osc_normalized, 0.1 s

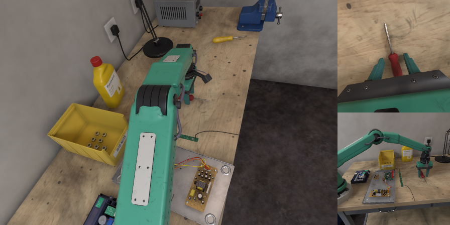R 620 117 21, 0 0 -100, -100 -1 0, 53. Camera 92 -101 658, 52 34 -78, 35 -92 -16

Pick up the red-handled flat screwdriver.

[0.000, 0.000, 0.000, 0.000, 0.000, 0.000, 0.04]
